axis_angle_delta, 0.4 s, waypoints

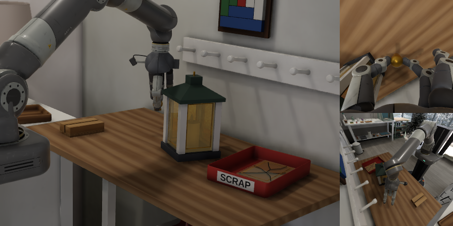R 728 196 122, 0 0 -100, 73 68 0, 26, tips 0 -25 175, 30 101 174, 0 24 177, -30 103 173. Camera -472 -1190 561, 65 72 -25, 75 -66 4

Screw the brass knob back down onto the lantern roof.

position: -0.3 -1.7 4.0; rotation: 0.01 0.01 1.00 17.1; gripper: 1.1; thumb: 0.0 1.6 -0.5; index: 0.0 -0.5 0.2; middle: 0.0 -2.5 -1.0; ring: 0.0 0.5 -0.3
